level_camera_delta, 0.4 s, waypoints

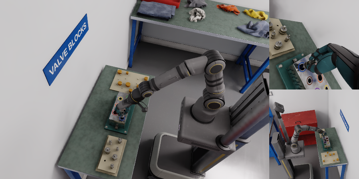R 12 879 525, 0 100 0, -99 0 -12, 12, tips 13 27 104, 20 51 105, 5 52 105. Base. Camera 1018, 7 78 62, 100 -9 0

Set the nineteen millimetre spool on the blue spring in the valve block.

R499511500500500500488t501514496i499495499m500494498 B500500500
